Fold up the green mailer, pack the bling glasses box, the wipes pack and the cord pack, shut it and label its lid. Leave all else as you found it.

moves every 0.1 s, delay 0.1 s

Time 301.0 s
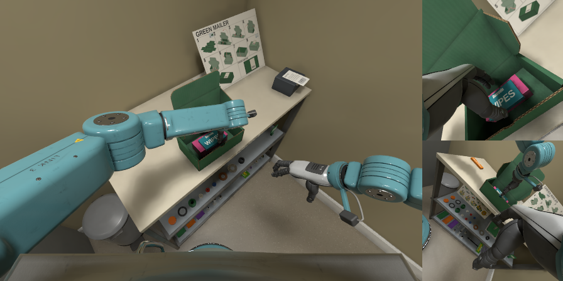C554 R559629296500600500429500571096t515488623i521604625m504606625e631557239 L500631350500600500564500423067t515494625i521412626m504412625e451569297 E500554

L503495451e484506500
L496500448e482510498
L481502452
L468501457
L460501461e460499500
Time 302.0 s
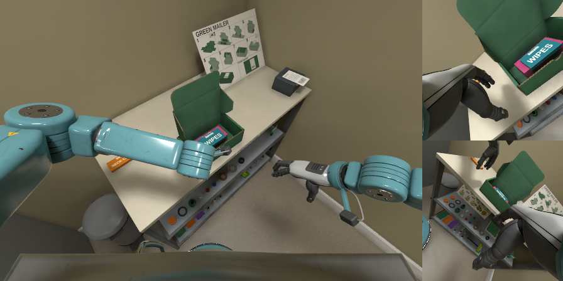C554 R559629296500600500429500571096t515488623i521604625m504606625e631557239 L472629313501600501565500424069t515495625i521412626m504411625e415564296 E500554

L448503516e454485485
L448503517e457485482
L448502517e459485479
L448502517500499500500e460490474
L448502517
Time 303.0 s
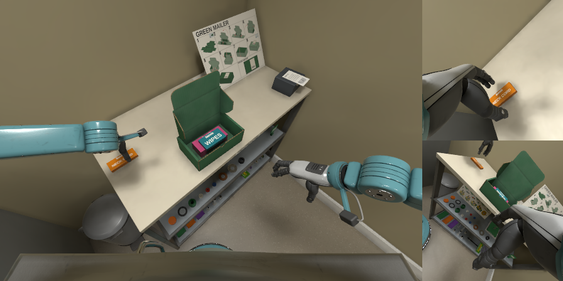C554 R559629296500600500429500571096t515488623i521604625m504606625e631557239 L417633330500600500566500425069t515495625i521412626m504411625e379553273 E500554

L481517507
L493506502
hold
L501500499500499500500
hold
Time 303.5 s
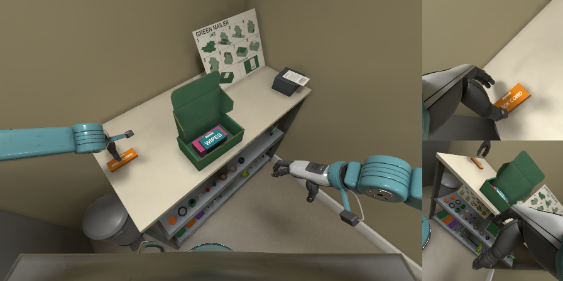C554 R559629296500600500429500571096t515488623i521604625m504606625e631557239 L410638332500600500566500425069t515495625i521412626m504411625e378554272 E500554

hold
hold
L500500500
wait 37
L503521502
L505540503500499500500
L504540502
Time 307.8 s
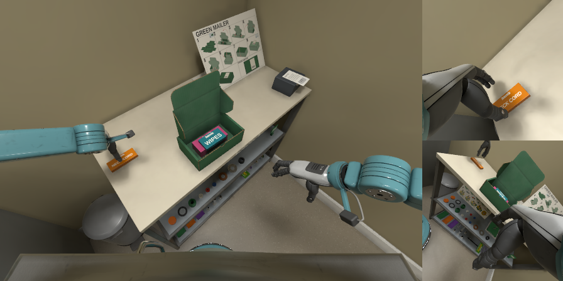C554 R559629296500600500429500571096t515488623i521604625m504606625e631557240 L411644333500600499566500425069t515495625i521412626m504411625e381558274 E500554

L501527501
L500513499
L500504499
hold
Lt500499500i500502500m500503500
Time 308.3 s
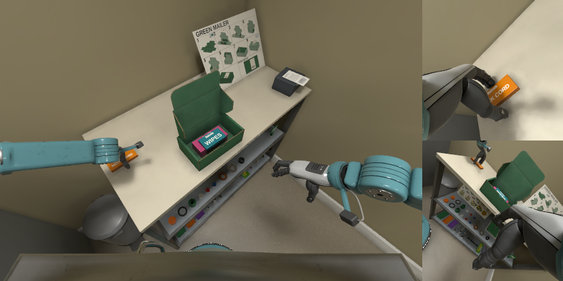C554 R559629296500600500429500571096t515488623i521604625m504606625e631557239 L412654333500600500567500426069t515495625i521412626m504411625e384563275 E500554

Lt500496500i500504500m500505500
Li500504500m500505500
Li500504500m500505500
Lt500497500i500505500m500505500
Lt500497500m500505500
Lt500496500i500505500m500505500
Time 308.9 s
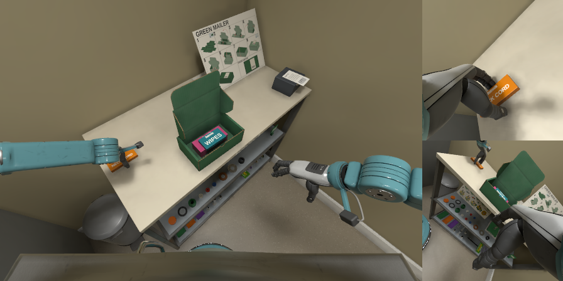C554 R559629296500600500429500571096t515488623i521604625m504606625e631557239 L412654333500600500567500426057t515490625i521418626m504419625e384563275 E500554

Li500505500m500505500
Lt500496500i500505500m500505500
Lt500496500i500505500m500505500
Lt500496500i500506500m500505500
Lt500495500i500506500m500505500
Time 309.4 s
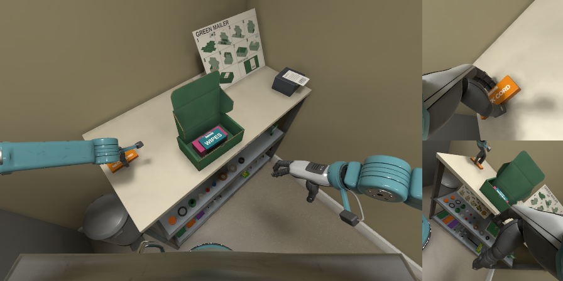C554 R559629296500600500429500571096t515488623i521604625m504606625e631557239 L411654333500600500567500426044t515485625i521426626m504426626e384563275 E500554

Lt500500499i500501500m500501500
Lt500494499i500503499m500501499
Lt501489499i500505499m500502499
Lt501485498i500508498m500504498
L500499500
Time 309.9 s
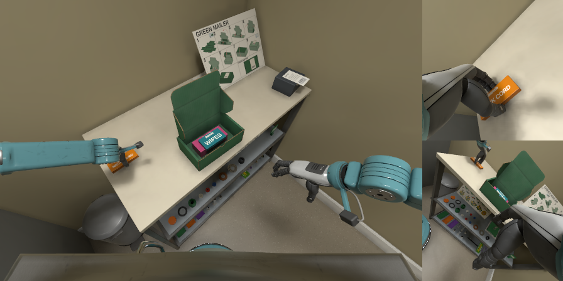C554 R559629296500600500429500571096t515488623i521604625m504606625e631557239 L411654333500600500567500426041t515483624i521428625m504428625e384563275 E500554

L500491500t501486498i500510498m500506499
L500480501e495487500
L500467501
L500458500
L499454500
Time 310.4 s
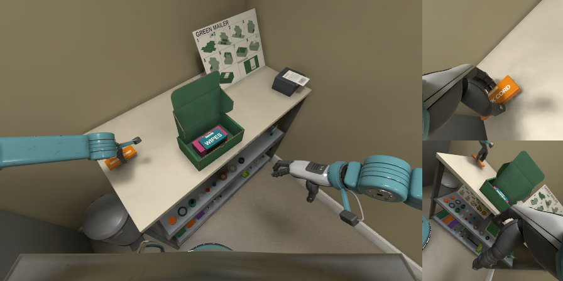C554 R559629296500600500429500571096t515488623i521604625m504606625e631557239 L411643333500600500567500426040t515483624i522429625m504429626e380556273 E500554

L500456500
L500472500
hold
L500499500
hold
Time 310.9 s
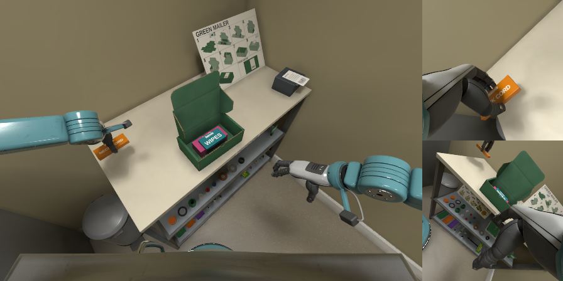C554 R559629296500600500429500571096t515488623i521604625m504606625e631557239 L411629333500600500567500426040t515483624i522429625m504429626e377551271 E500554

hold
hold
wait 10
L520500490e506500508
L539500480e513504516
L548499476e518509520
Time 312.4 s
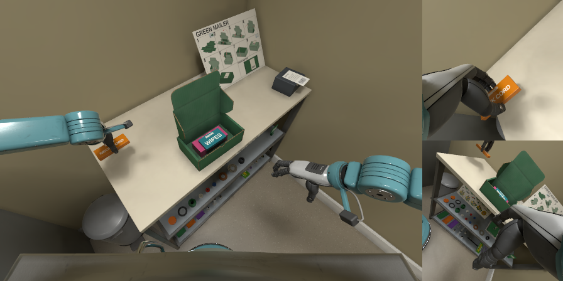C554 R559629296500600500429500571096t515488623i521604625m504606625e632558239 L417629330500600500567500426040t515483624i522429625m504429626e380552274 E500554

L548500475500501500500e521512521
L548500476e525513523
L548500476e529514524
L548500476499501500500e533516523
L548500476e537517522
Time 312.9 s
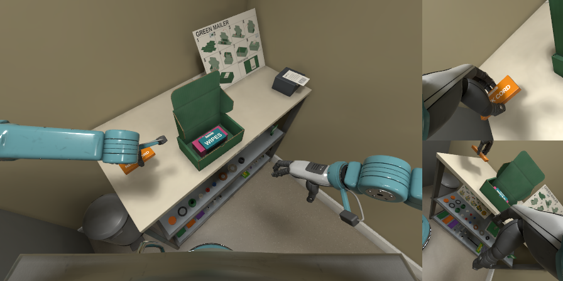C554 R559629296500600500429500571096t515488623i521604625m504606625e631557239 L442628318500600500566500425040t515483624i522429625m504429626e393558286 E500554

L548500475e540518520
L548499478500501500500e544518518
L549500488e547514517
L550500501e550502519
L547500517500501500500e547494517
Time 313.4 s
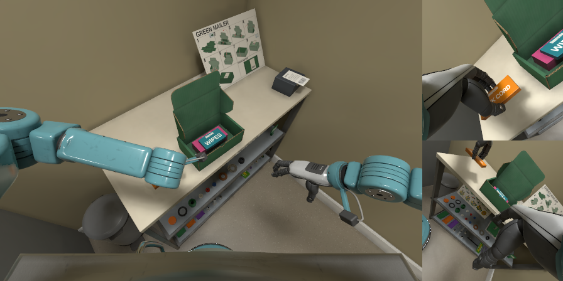C554 R559629296500600500429500571096t515488623i521604625m504606625e631557239 L468629308500600500565500424040t515483624i522429625m504429626e417566296 E500554

L543500529e541494512
L541500534e538496508
L539499536e537496506
L534499540e534495504
L527500545e530494502
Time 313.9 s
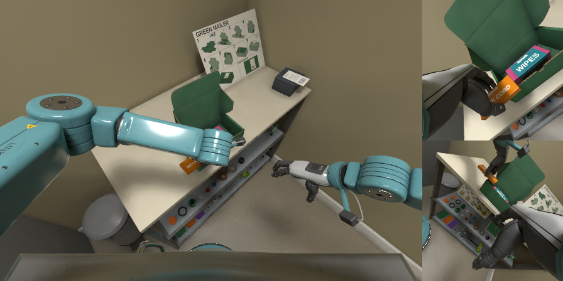C554 R559629296500600500429500571096t515488623i521604625m504606625e631557239 L490628324499600499565500424040t515483624i522429625m504429626e438563300 E500554

L517500551e524494501
L511501552e521500498
L508512545e522513493
L507523533e524522488
L504526518e517522487
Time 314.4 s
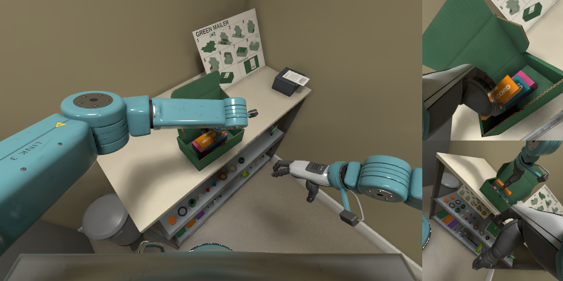C554 R559629296500600500429500571096t515488623i521604625m504606625e631557239 L499631347500600499565499424040t515483624i522429625m504429626e452566298 E500554

L501521507t500489499i499507499m500504499e508518489
L498512502t500496500i500502500m500501500
Lt500501500i500499500m500499500
Lt500501500i500499500m500499500
Lt500501500i500498500m500498500
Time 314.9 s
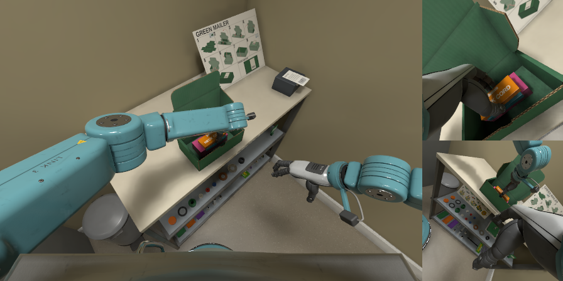C554 R559629296500600500429500571096t515488623i521604625m504606625e631557239 L499639351500600500564500424043t515485625i521427626m504427626e455571295 E500554

Lt500502500i500498500m500497500
Lt500505500i500493500m500493500
Li500492500m500492500
Lt500502500
Lt500499500
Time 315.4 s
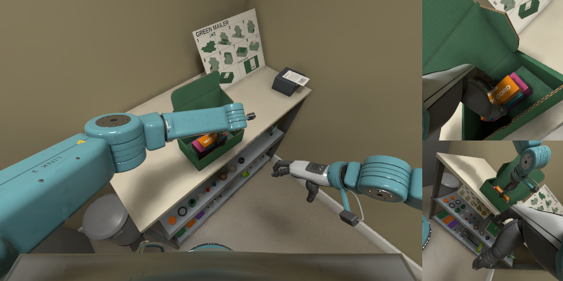C554 R559629296500600500429500571096t515488623i521604625m504606625e631557239 L499639351500600500564500424056t515490625i521419626m504419626e455571295 E500554

L501497499
L501481497
L503466491
L508472475
L512488458500501500500
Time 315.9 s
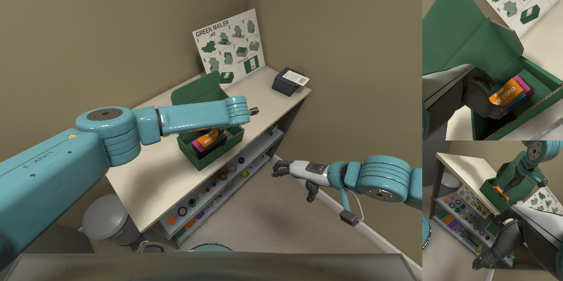C554 R559629296500600500429500571096t515488623i521604625m504606625e631557239 L501629346500600500564500423055t515488625i521418626m504418626e451568297 E500554

L505498453499505500500e486507499
L495499458499509500500
L483500467499514500500
L475501474500517501500
L471501478500519501500
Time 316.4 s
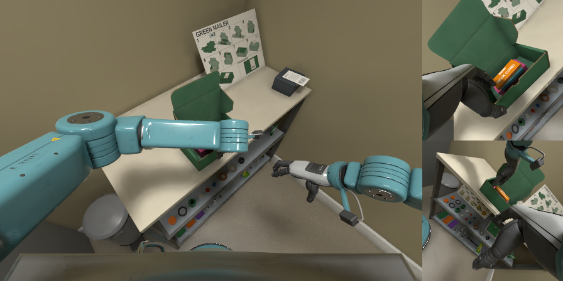C554 R559629296500600500429500571096t515488623i521604625m504606625e631557239 L497628326500600501549501413055t515488625i521418626m504418626e437571297 E500554

L470500480499519500500
L469500480499519500500e454490496
L470500480499519500500
L470501480499519500500
L470501481499519500500
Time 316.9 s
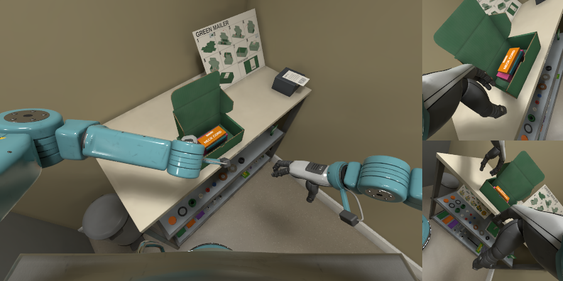C554 R559629296500600500429500571096t515488623i521604625m504606625e631557239 L481628315500600500515500401055t515488625i521418626m504418626e412567294 E500554

L470500481500519500500
L472500481500518500500e460485483
L482500488500511500500
L494500496
hold
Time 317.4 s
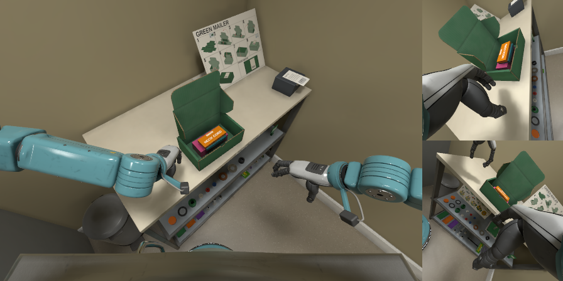C554 R559629296500600500429500571096t515488623i521604625m504606625e632557239 L470628308500600500491500400055t515488625i521418626m504418626e396561287 E500554

hold
hold
hold
hold
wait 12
B500496503
